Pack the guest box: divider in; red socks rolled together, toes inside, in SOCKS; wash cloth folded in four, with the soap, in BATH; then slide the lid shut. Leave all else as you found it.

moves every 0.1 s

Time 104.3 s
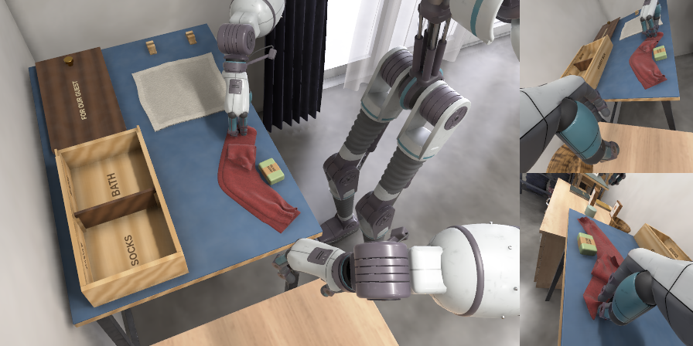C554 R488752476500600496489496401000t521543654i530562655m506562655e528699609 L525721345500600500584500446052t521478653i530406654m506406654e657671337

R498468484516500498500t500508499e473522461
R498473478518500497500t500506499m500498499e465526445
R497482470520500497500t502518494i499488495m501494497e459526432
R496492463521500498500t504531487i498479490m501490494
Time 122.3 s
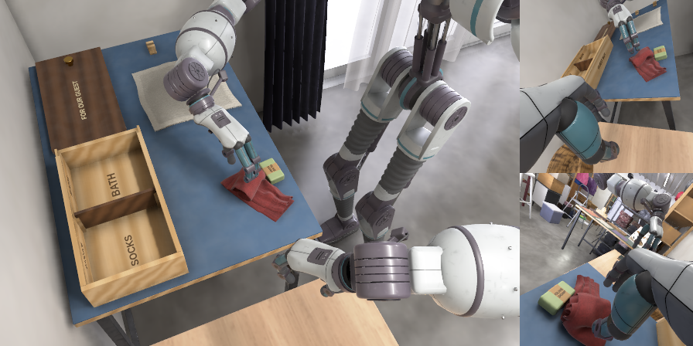C554 R490737431518596478561472426068t521514653i530602654m506603654e488700566 L525721345500600500584500446052t521478653i530406654m506406654e657671337

R497511504500498500500
R495521507500496500500
R495526506500496500500
R497525504500497500500
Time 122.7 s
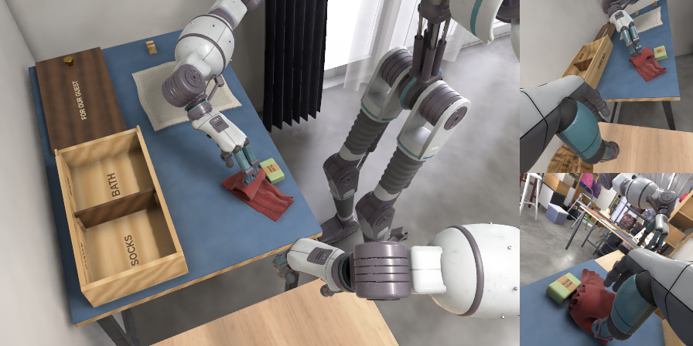C554 R488744433519596479564471429068t521514653i530602654m506603654e489701566 L525721345500600500584500446052t521478653i530406654m506406654e657671337

R498523502e502503498
R499521501t500503500i500498500m500498500
R500514499502500502500t500507500i500495500m500495500
R502506498504500504500
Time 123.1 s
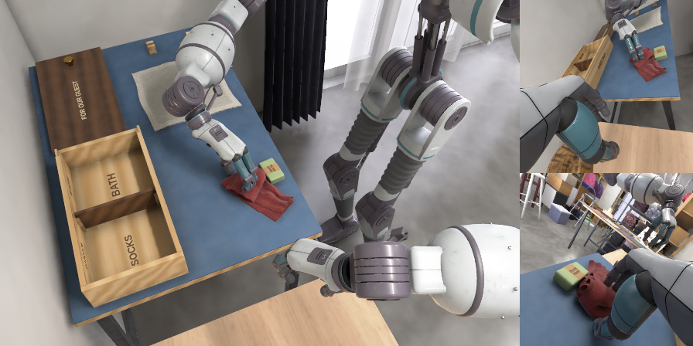C554 R488751433519596479565471430065t521516653i530601654m506602654e490702565 L525721345500600500584500446052t521478653i530406654m506406654e657671337

R503505497i500495500m500495500
R503504498500500500500t500504500i500495500m500495500
R502503499498500498500i500495500m500495500
R501503499497500497500i500495500m500495500
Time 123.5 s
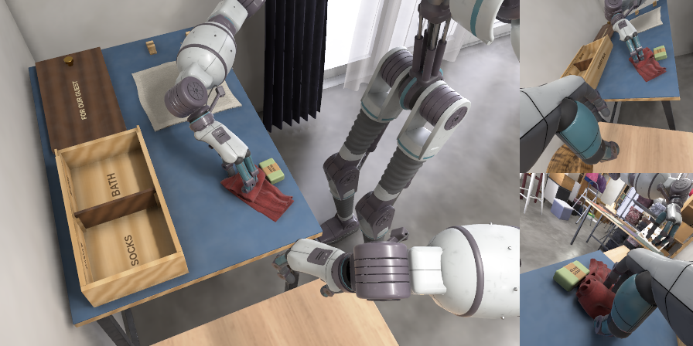C554 R489752432517597482566475429053t521521653i530594654m506595654e489702564 L525721345500600500584500446052t521478653i530406654m506406654e657671337

R501503499497500497500t500503500i500495500m500495500
R502503499497500497500t500503500i500495500m500495500
R502504499497500497500t500503500i500495500m500495500
R502504499497500497500t500503501i500495500m500495500
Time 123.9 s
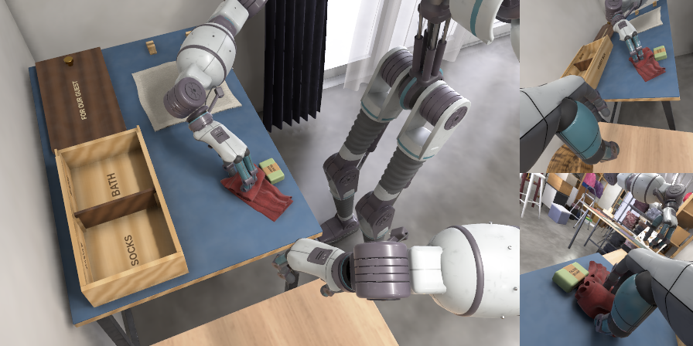C554 R489752432519596479565472430046t521523653i530590655m506590654e491703565 L525721345500600500584500446052t521478653i530406654m506406654e657671337

R502504499497500497500t500503501i500495500m500495500
R502504498496500497500t500503501i500495500m500495500
R502505498496500496500t500504500i500495500m500495500
R502505498495500495500t500504500i500495500m500495500
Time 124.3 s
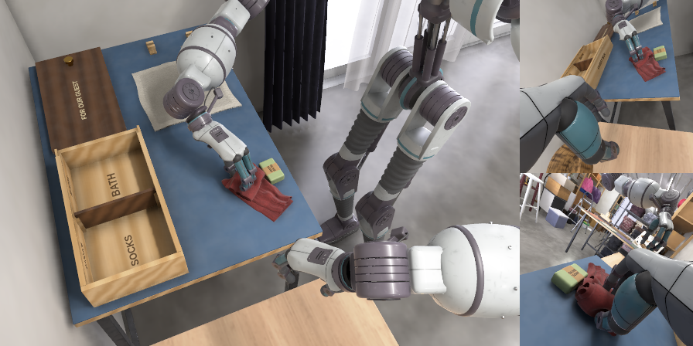C554 R489752432522594476565467431036t521527653i530584655m506584655e492704565 L525721345500600500584500446052t521478653i530406654m506406654e657671337

R501505499495500495500t500504500i500495500m500495500
R502505499495500495500t500503501i500494500m500494500
R501505499494500495500t500503501i500494500m500494500
R501505499493500494500t500503501i500494500m500494500
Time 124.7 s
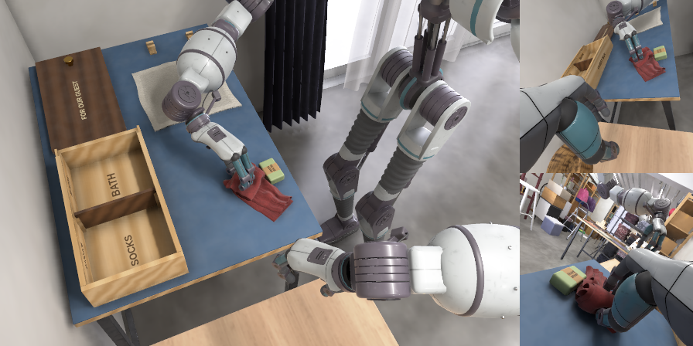C554 R489752431529591469562458434023t522534653i530578655m506578655e494706565 L525721345500600500584500446052t521478653i530406654m506406654e657671337

R501506500493500493500t500504500i500493499m500494499
R501506500493500493500t500504500i500493499m500493499
Rt500499500i500493499m500493499
R502502499499500499500i500493499m500493499
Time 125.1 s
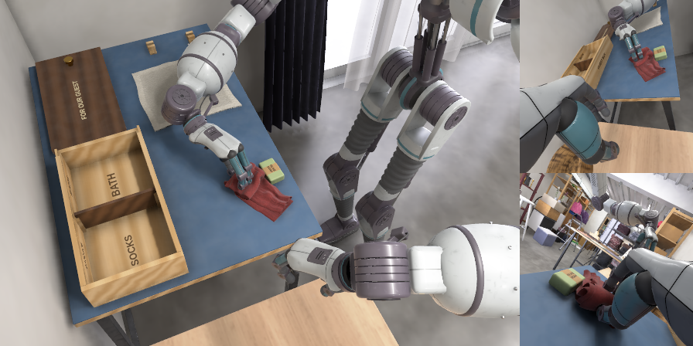C554 R489752431535585462558448438014t522539653i530574655m505574656e498709565 L525721345500600500584500446052t521478653i530406654m506406654e657671337

R500489501506499506500t500505499i500494498m501496498
R497474504512497512500t502519495i499486495m501492496
R496465503515496515500t503534488i499479491m501489494
R499468501516496516500t504537486i499477490m501488494
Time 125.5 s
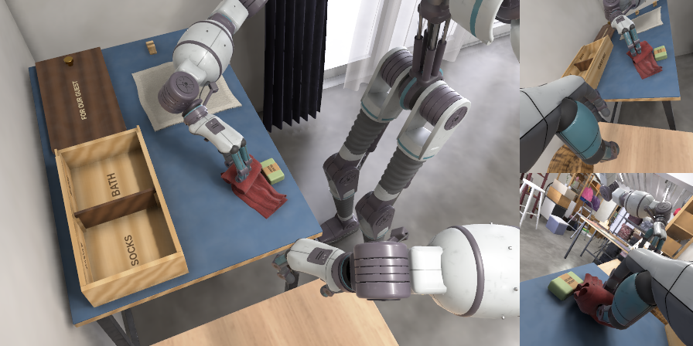C554 R488744433524594475567466434011t522539653i530570654m506571654e489702565 L525721345500600500584500446052t521478653i530406654m506406654e657671337

R503474498517497516500m501488494
R505476494516497517500m501488495
R509483490516496517500t504536485i499478490m500488495
R512490488516496517500t504537485i500477490m500488495
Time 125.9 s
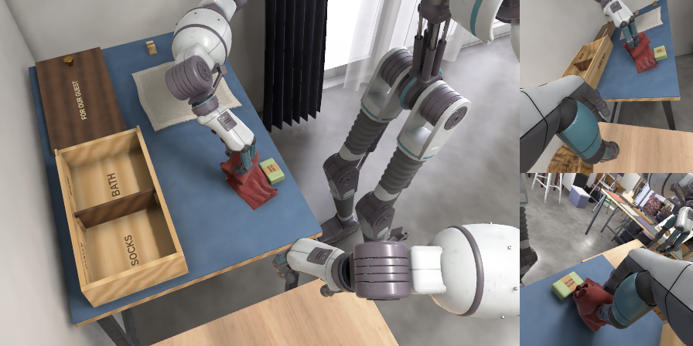C554 R489735432503600496573495432009t522539653i529569654m506569654e478693556 L525721345500600500584500446052t521478653i530406654m506406654e657671337

R514497486516496517500m500488495
R515502484515496517500
R515508483515496517500t504539484m501489495
R515513484515496518500t504539484i504477490
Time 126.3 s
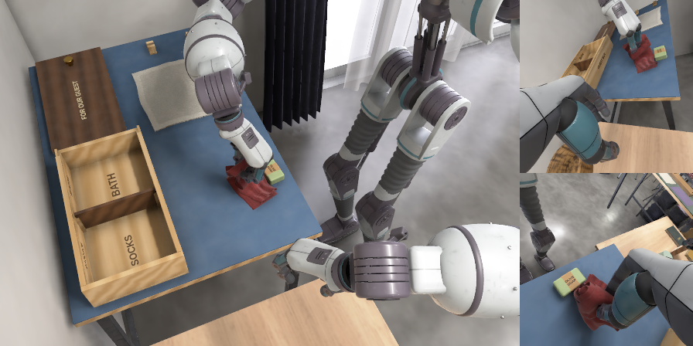C554 R493735428478596517574528439008t522538654i525568653m505566653e473691537 L525721345500600500584500446052t521478653i530406654m506406654e657671337

R514520485514496519500
R513527487514496519500m501489495
R511533490514496519500
R508532492513497518500t502539484i500478490
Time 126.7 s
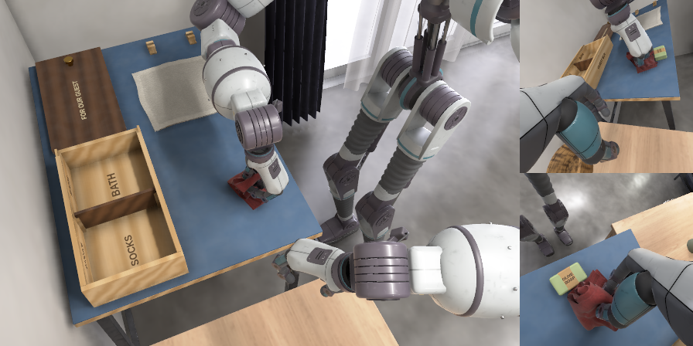C554 R497745422450579536564562454007t524538654i529567654m505565653e474691517 L525721345500600500584500446052t521478653i530406654m506406654e657671337

R506520495508498511500t501529490i500487494m501497498
R505507497t499509497i501505500m501511501
R503500499t498494499i503517501m501516501
R504499499t498491500i501518501m500518501
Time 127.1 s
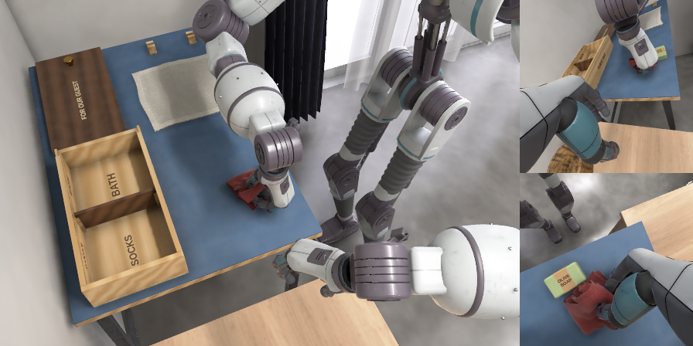C554 R499749421442571540558571460015t523539653i529574654m506575654e476692510 L525721345500600500584500446052t521478653i530406654m506406654e657671337

R504499498t498489500i501515500m500515500
R504498498t499492500i501507500
R503498498t500498500i500501500m500502500
R504497497i500499500
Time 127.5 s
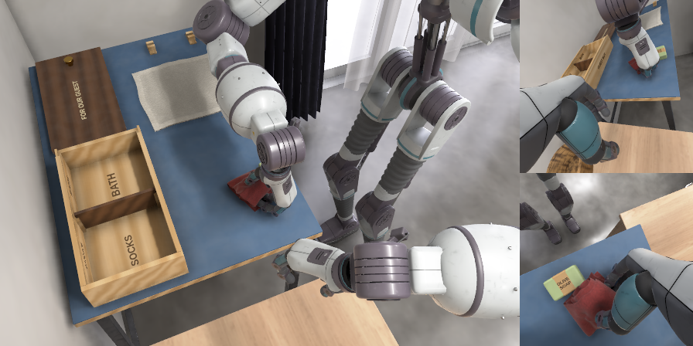C554 R500749420442571540558570459040t521528653i530588655m506589654e476692509 L525721345500600500584500446052t521478653i530406654m506406654e657671337

R510490493t500498500i500502500m500502500
R516482489t500494500i500507500m500506500e500494483
R516477489499500499500t500490500i500510500m500509500e494486483
R512478493498501497500t500488500i500511500m500511500e488481490
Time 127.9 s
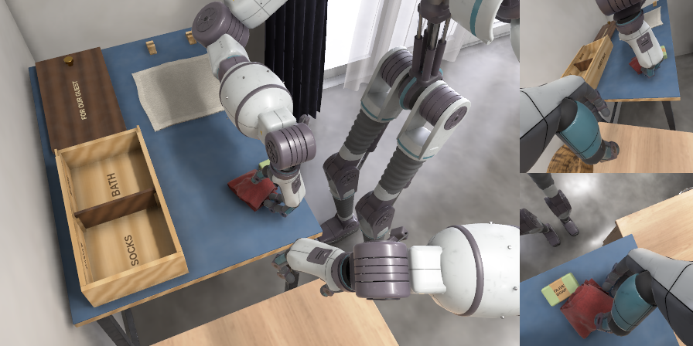C554 R506742416442571540559570459049t521524653i530593655m506593654e475690503 L525721345500600500584500446052t521478653i530406654m506406654e657671337

R502483500495502493500t500488500i500511500m500511500e488488510
R493487507491503488500t500488500i500511500m500511500e490497530
R487490512489503486500t500488500i500511500m500511500
R486491514489503486500t500488500i500511500m500511500
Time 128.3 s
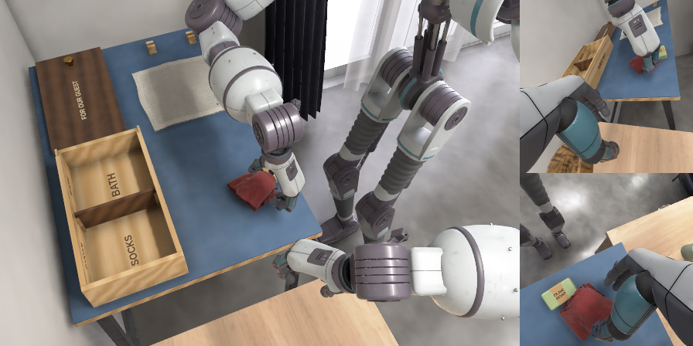C554 R505737417454583533566556450077t521509653i530607655m506607654e471687513 L525721345500600500584500446052t521478653i530406654m506406654e657671337

R485490514489503486500t501489500i500511500m500511500
R484491513489503486500t501489500i500511500m500511500e503509547
R484492514489503486500t500489500i500510500m500511500e507510546
R485492515489503486500t500493500i500507500
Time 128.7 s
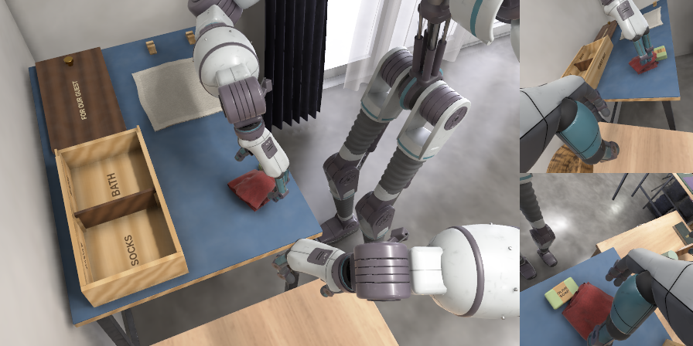C554 R500733423473594520573534440106t521495653i530621655m506621654e472690532 L525721345500600500584501446052t521478653i530406654m506406654e657671337

R484491515489503487500
R484493514489503487500
R484493514490503486500
R486493513490503487500
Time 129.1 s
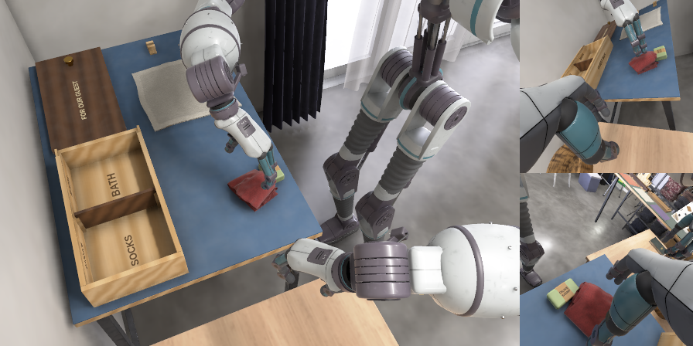C554 R494730428493600506574509434113t521491653i530625655m506625654e474690548 L525721345500600500584500446052t521478653i530406654m506406654e657671337

R491496508494502492500
R497500503498501497500
hold
hold
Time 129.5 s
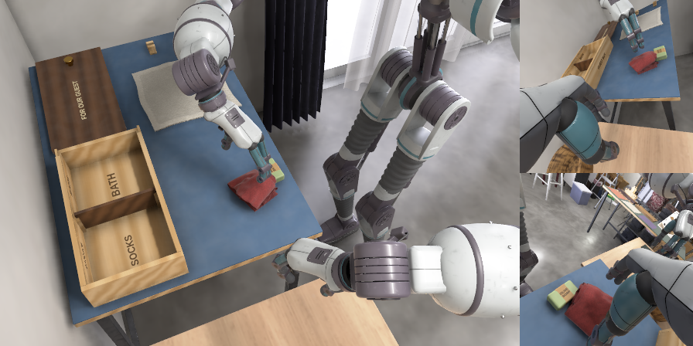C554 R493728430500600500573500432113t521491653i530625655m506625654e476691554 L525721345500600500584500446052t521478653i530406654m506406654e657671337

R500500500500500500500
hold
R502505498500502500500t500497499i500503499m500504500
R506515494500505500500
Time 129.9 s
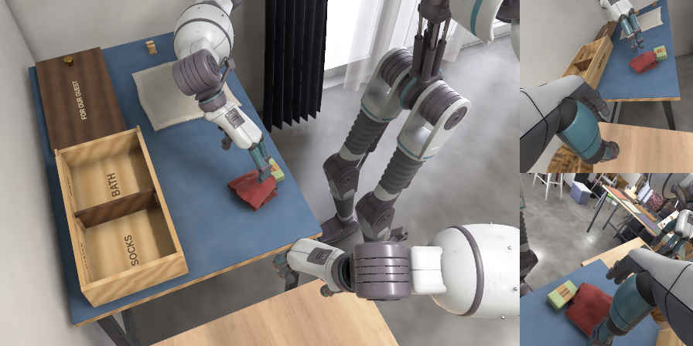C554 R493729429500600500573500431114t521491653i530625655m506625654e476691554 L525721345500600500584500446052t521478653i530406654m506406654e657671337

R509523491500506500500m500503500
R508526491500507500500
R506525493500505500500
R504525496
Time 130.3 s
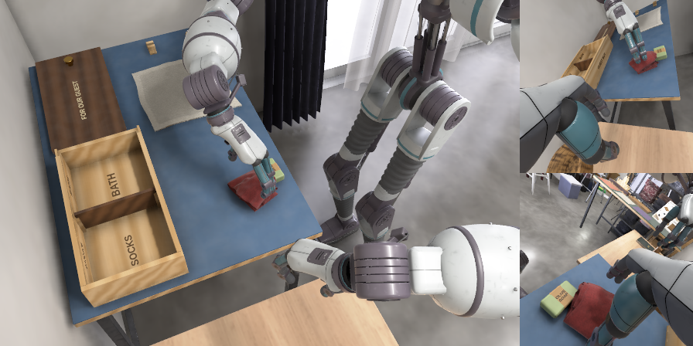C554 R496739426501600501566500425119t521488652i530628654m506628654e480696553 L525721345500600500584500446052t521478653i530406654m506406654e657671337

R502525498499501501500
R501525500
R500524501
R500524501500500500500
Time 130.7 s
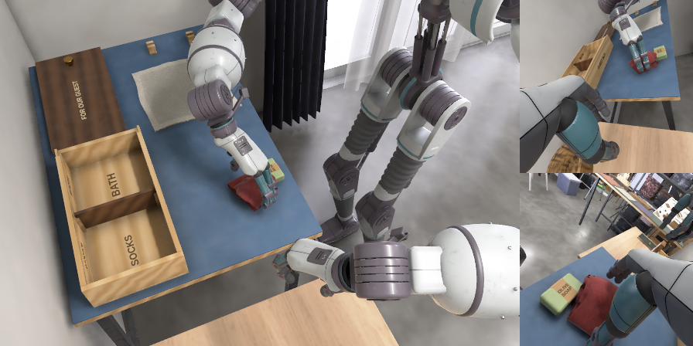C554 R496748425500600500566500425119t521488652i530628654m506628654e483699554 L525721345500600500584500446052t521478653i530406654m506406654e657671337

R500520500
hold
hold
hold
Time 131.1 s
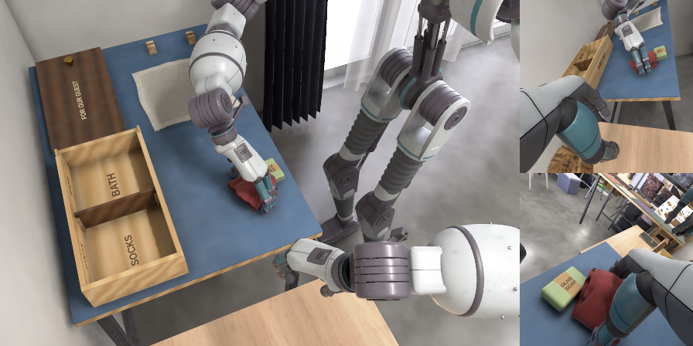C554 R496754425500600500566500425119t521488652i530628654m506628654e484701553 L525721345500600500584500446052t521478653i530406654m506406654e657671337

Rt500507501i500494501m500496500
Rt500510501i500490501m500493500
Rt500512500i500488500m500490500
Rt500511500i500489500m500489500
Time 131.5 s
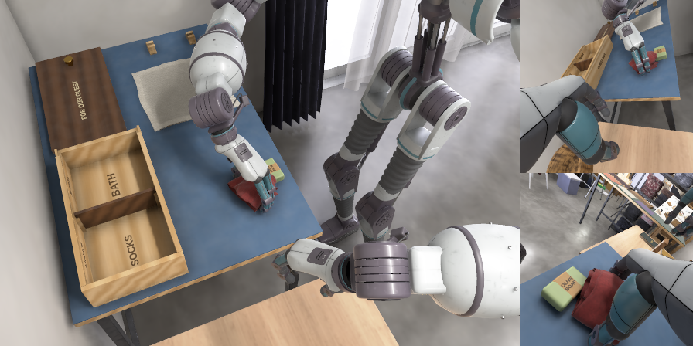C554 R496754425500600500566500425105t521496653i530620655m506623654e484701553 L525721345500600500584500446052t521478653i530406654m506406654e657671337

Rt500511500i500490500m500489500
Rt500511500i500490500m500489500
Rt500506500i500495500m500489500
Rt500504500i500495500m500495500
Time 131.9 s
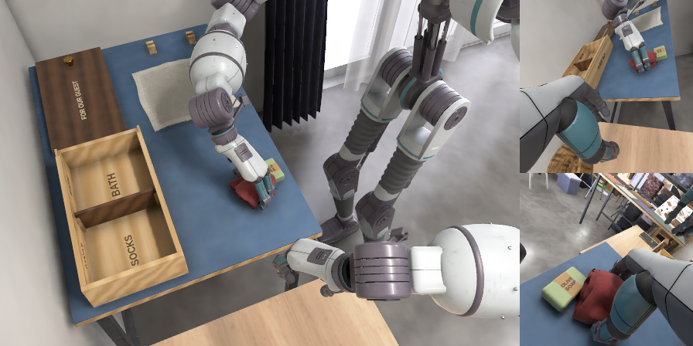C554 R496754425500600500566500425076t521510653i530606655m506608654e484701553 L525721345500600500584500446052t521478653i530406654m506406654e657671337

Rt500503500m500495500
Rt500513500i500491500
Rt501527497i500483498m500492499
Rt502532495i499478497m500489498
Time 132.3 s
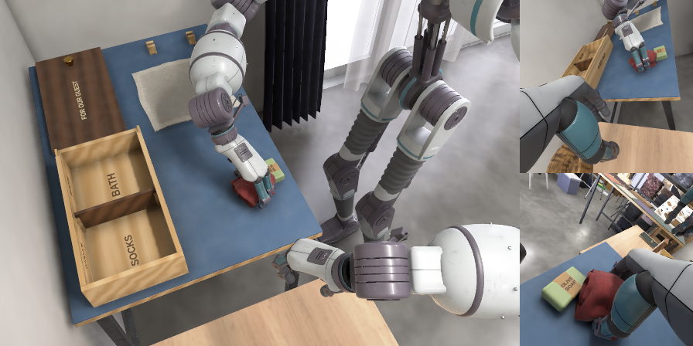C554 R496754425500600500566500425058t522522653i530597654m506603654e484701553 L525721345500600500584500446052t521478653i530406654m506406654e657671337

Rt503532493i499477496m500485498
Rt502525493i500480496m500484498
Rt501518494i500484496m500486498
Rt501516494i500484496m500488498
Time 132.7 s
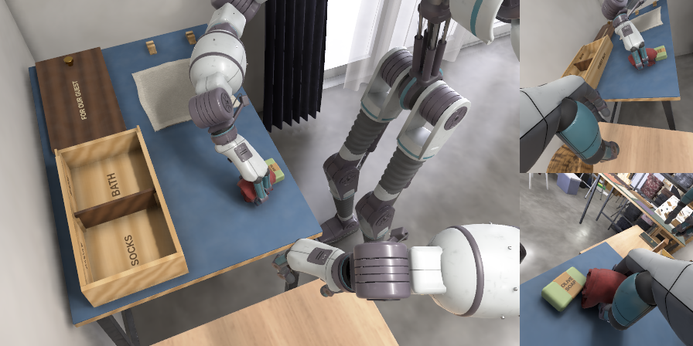C554 R496754425500600500566500425015t523547648i530580652m506585652e484701553 L525721345500600500584500446052t521478653i530406654m506406654e657671337

Rt502517494i500483496m500491499
Rt502518493i500482495m500492499
Rt502520493i500481495m501492499
Rt502522492i499480494m501491498
hold
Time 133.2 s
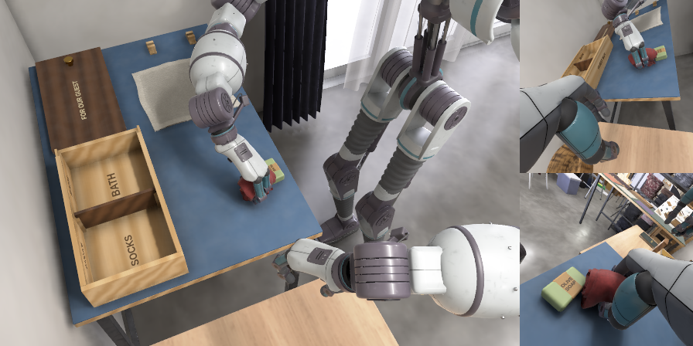C554 R496754425500600500566500425012t524546649i530578653m506579653e484701553 L525721345500600500584500446052t521478653i530406654m506406654e657671337

R499501500t501523491i499479493m500491497
R499501499t501521493i500480494m500492498
Rt501518494i500482494m500493498
Rt500516495i500484495m500494498
Rt500512497i500487497m500495499
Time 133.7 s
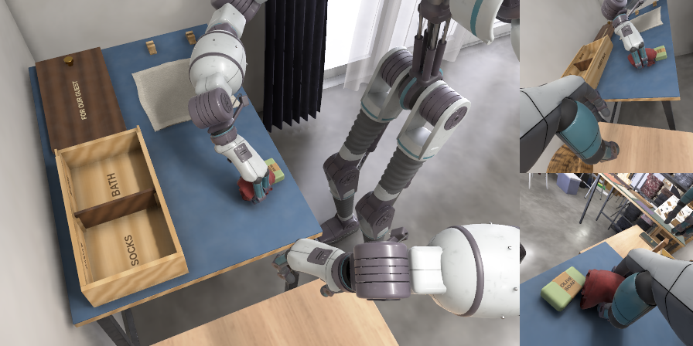C554 R496754425500600500566500425012t523545651i530577654m506577653e484701553 L525721345500600500584500446052t521478653i530406654m506406654e657671337

R500498500t499506499i500491498m500497500
R500483500t499504499i500493498m500499500
R500466500t499503500i500494499
R499456500t499502500i500496499m500499500
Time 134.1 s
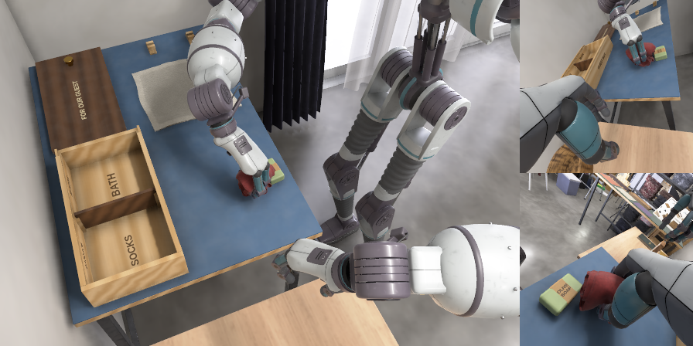C554 R496747425500600500566500425015t523542652i530577654m506578654e482699553 L525721345500600500584500446052t521478653i530406654m506406654e657671337

R500455500t499502500
R499456499t499502499i499497499
R496456497
R487460492500501500500t499502500i500498500m500499500
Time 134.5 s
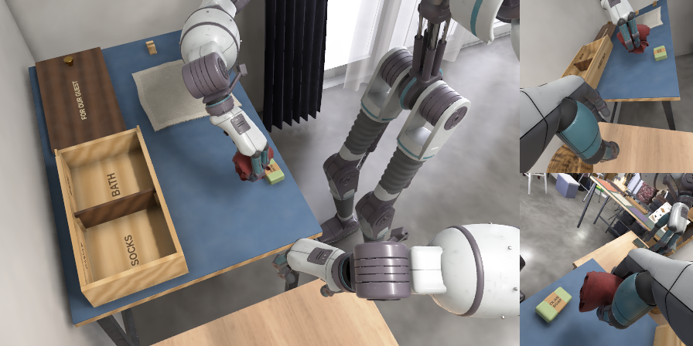C554 R495729425499600500566500425017t522539653i530576655m506578654e477693552 L525721345500600500584500446052t521478653i530406654m506406654e657671337

R478465486499502500500
R467476480499504501500t500502500
R459487476499506502500
R456497474499507503500t500503499
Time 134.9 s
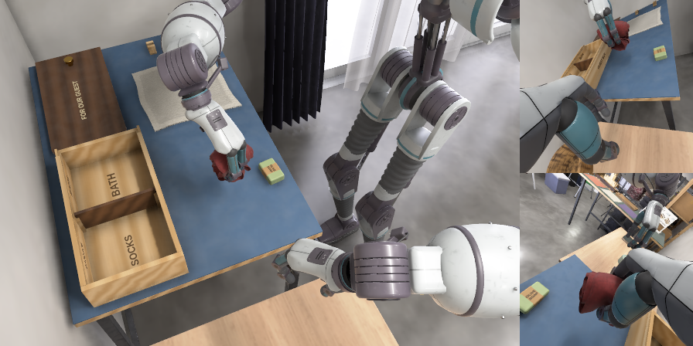C554 R481718416498600499560500420018t522538654i530577655m506578655e472689544 L525721345500600500584500446052t521478653i530406654m506406654e657671337

R455500474498506503500
R454501474498506504500
R454500473498506504500
R455501473498506504500
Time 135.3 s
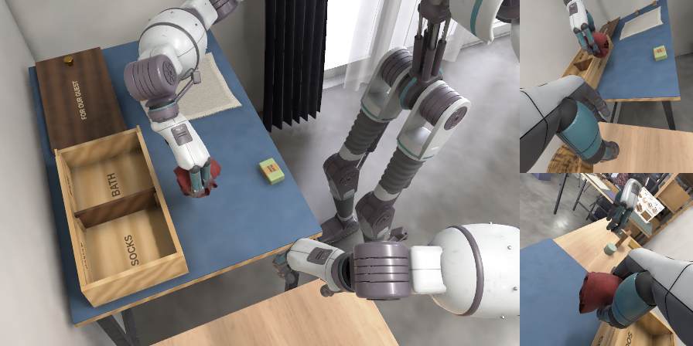C554 R462718405493600497554501416018t521538653i530577655m506578655e469686535 L525721345500600500584500446052t521478653i530406654m506406654e657671337

R455501474497506504500
R455501474497506504500
R454501474498507504500e493489474
R455501473498506504500e494488472
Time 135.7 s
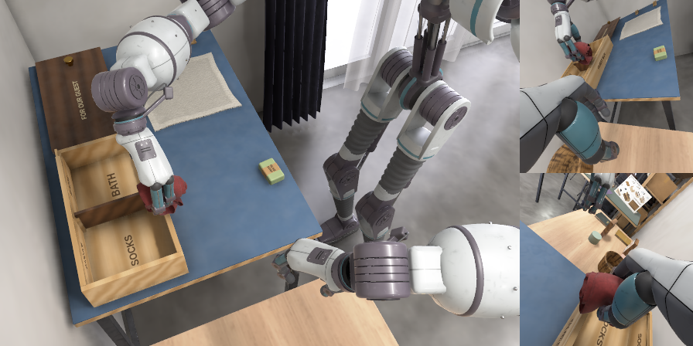C554 R445719396490599495547500412018t521538653i530577655m506578655e467683524 L525721345500600500584500446052t521478653i530406654m506406654e657671337

R454501473498506504500e495488471
R455501473498506504500
R458501475498506503500
R473501484498504503500
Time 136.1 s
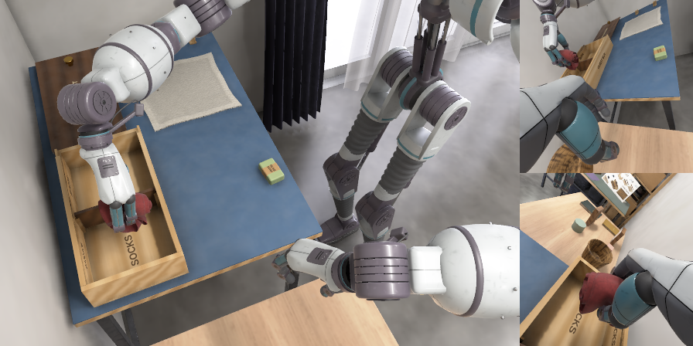C554 R425719383486599494539500408018t521538653i530577655m506578655e465678511 L525721345500600500584500446052t521478653i530406654m506406654e657671337

hold
R499501501
hold
hold
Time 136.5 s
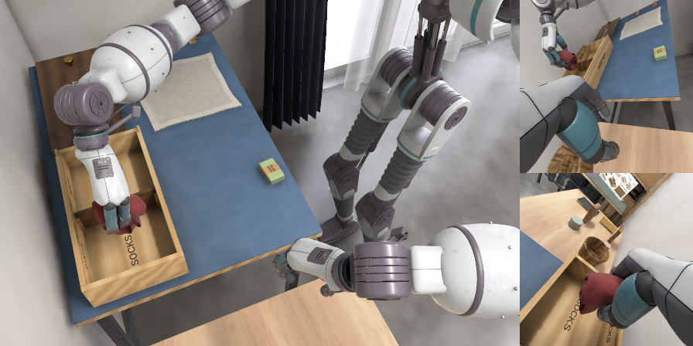C554 R424719383484598493538500408018t521538653i530577655m506578655e465677510 L525721345500600500584500446052t521478653i530406654m506406654e657671337

hold
R500502499
R500501499
hold
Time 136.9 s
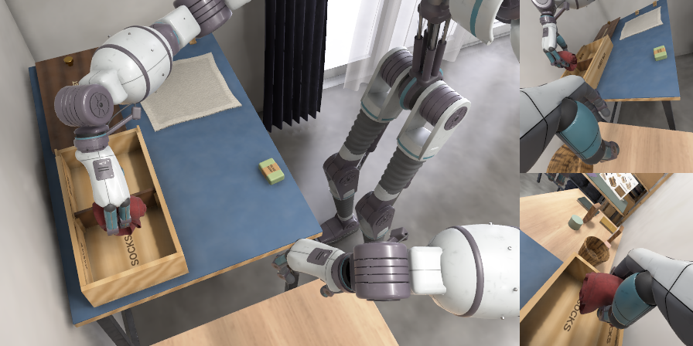C554 R423719383484598493538500408018t521538653i530577655m506578655e465677509 L525721345500600500584500446052t521478653i530406654m506406654e657671337

hold
R500518499501500499500
R499537499501500497500
R500548499502500496500
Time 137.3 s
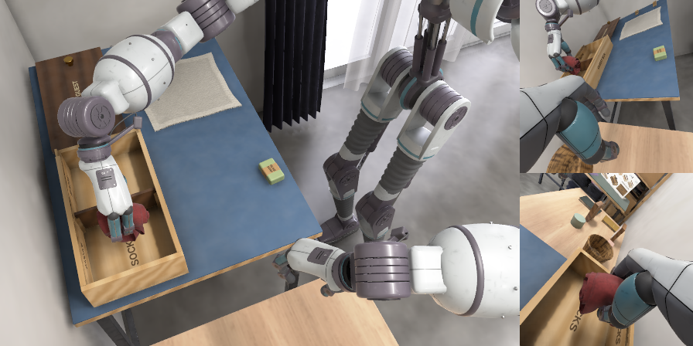C554 R424727383486599494538500408018t521538653i530577655m506578655e467680508 L525721345500600500584500446052t521478653i530406654m506406654e657671337

R498544499501500497500
R499541499501499498500
R500541501501499498500
R500534499
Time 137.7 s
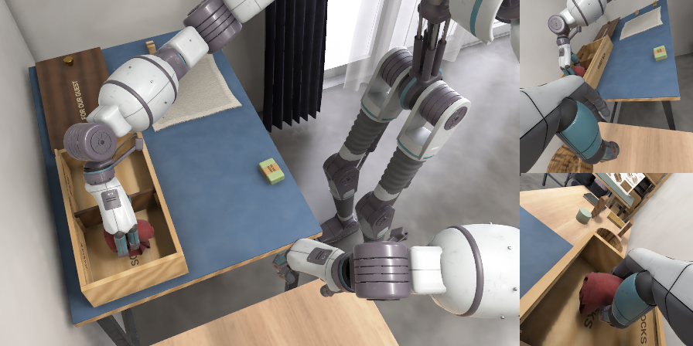C554 R423746382491599496539500408018t521538653i530577655m506578655e471684503 L525721345500600500584500446052t521478653i530406654m506406654e657671337

R500528500
R500516500
hold
hold
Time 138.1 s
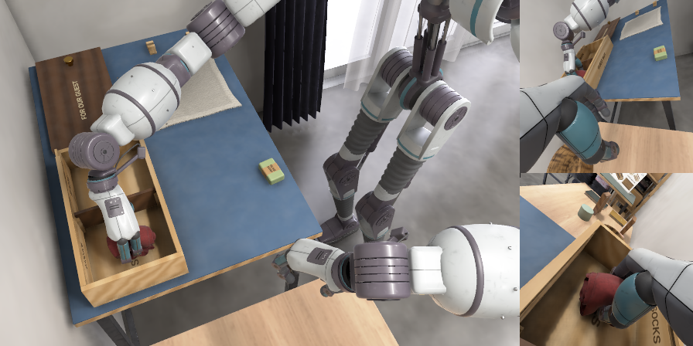C554 R423752382490599495539500408018t521538653i530576655m506578655e473686501 L525721345500600500584500446052t521478653i530406654m506406654e657671337

R500501501
hold
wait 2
R499499500
hold
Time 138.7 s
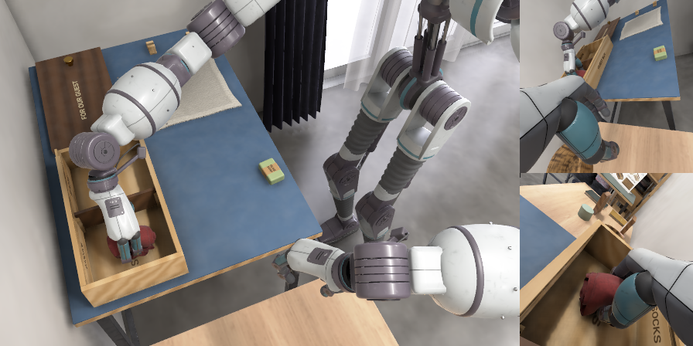C554 R423752383490599496539500408018t521538653i530576655m506578655e473686501 L525721345500600500584500446052t521478653i530406654m506406654e657671337

hold
hold
Rt501502500
Rt500493501i500508501m500508501
Rt500476501i500525501m500520501
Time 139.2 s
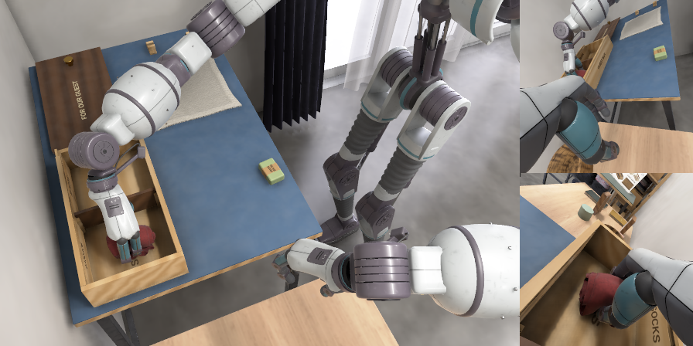C554 R423752383490599496539500408025t521535654i530580656m506582655e473686501 L525721345500600500584500446052t521478653i530406654m506406654e657671337

Rt500466500i500533500m500534500
Rt501470499i500529498
Rm500518498
Rt500494499m500506499
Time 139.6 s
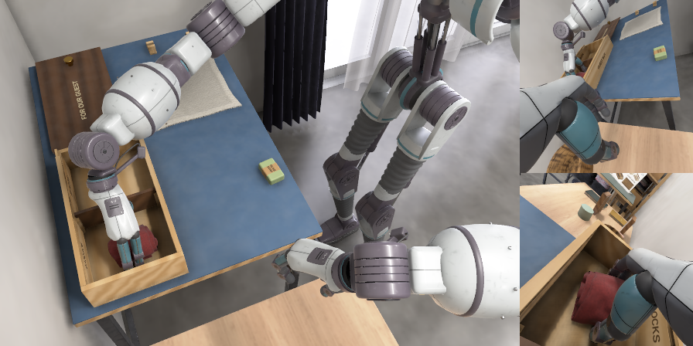C554 R423752383490599496539500408088t521503654i530612655m506612655e473686501 L525721345500600500584500446052t521478653i530406654m506406654e657671337

hold
R500497500e497496502
R500481500
R500463500
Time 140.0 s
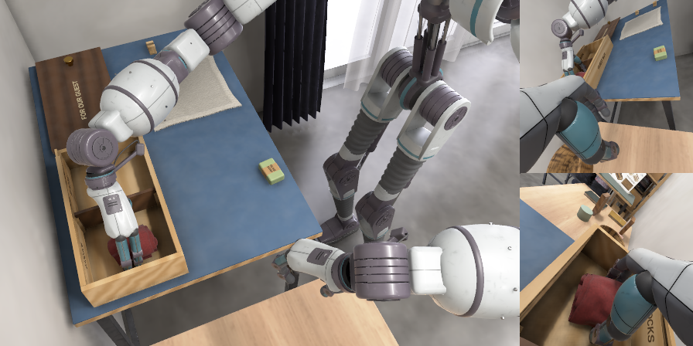C554 R423746382490599496539500408091t521502653i530614654m505614654e472685502 L525721345500600500584500446052t521478653i530406654m506406654e657671337

R501453500
R501455503500501500500t500501500i499497500m500498500
R499461508496505501500t500505500i499493500m500495500
R498469515492509502500t500508500i500490500m500491500
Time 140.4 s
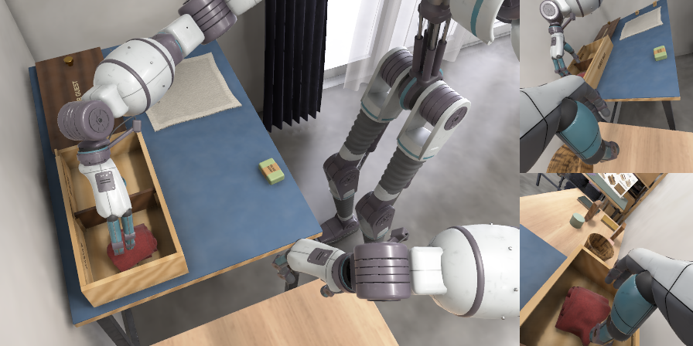C554 R423729384488599493535497406085t521504653i530609654m506611654e468681508 L525721345500600500584500446052t521478653i530406654m506406654e657671337

R498480523487515504500t500511500i500489500m500489500
R498486527483519506500t500511500i500489500m500489500
R499491531481520507500t500510500i500494500m500489500
R499492531480520507500t500509500i500495500m500495500 L498499504
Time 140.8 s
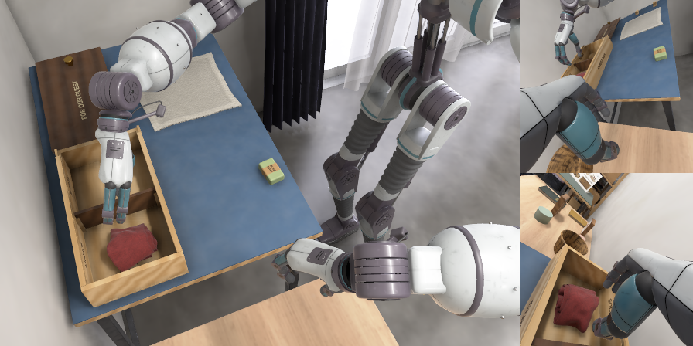C554 R422722395476594475511477403060t521517653i530598654m506597655e472691532 L525721346500600500584500446052t521478653i530406654m506406654e657671337

R499493530480520507500t500502500i500496500m500495500 L491499520499496500500
R500495529481520507500t500502500 L483500539500493500500
R501495529481521507500t500501500i500499500m500498500 L478499550500491500500
R502496530481521507500t501514498i500492499m500495499 L477498551500490500500e479529510
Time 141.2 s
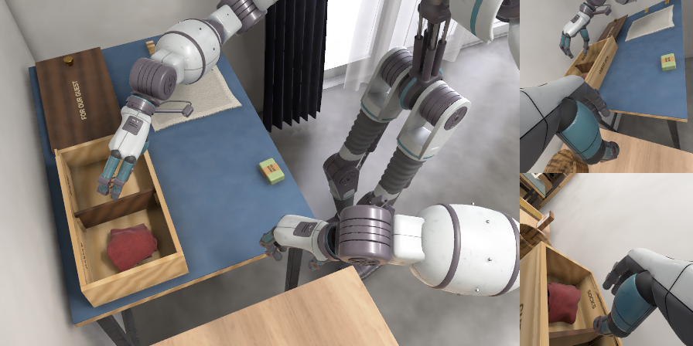C554 R421719406458582461487452413054t521520653i530595654m506594654e488706550 L518721361500600500589500455052t521478653i530406654m506406654e653676339

R503497536486522503500t500502500i500499500m501500500 L477498551500490500500
R503498543491523497500t501507499i500495500m500498500 L478498551500491500500
R502496549496523492500t500495501i500504501m500502501 L477497550500491500500
R503501553499523488500 L477499551500490500500
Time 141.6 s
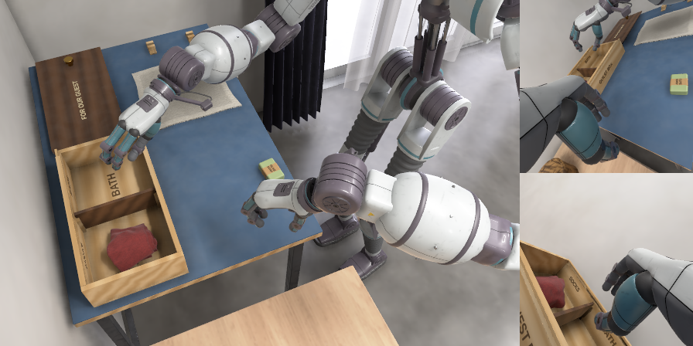C554 R422717424451580466459444428047t522525653i530592655m506593655e514723552 L509720382500600500595500468052t521478653i530406654m506406654e641689344

R504502556500524486500i500503500m500502500 L477499552500490500500
R505503556501524485500 L478498551499491501500
R505502555501524485500 L478498550499491501500
R505502555501524485500t500499500 L478498551500491500500e458534534
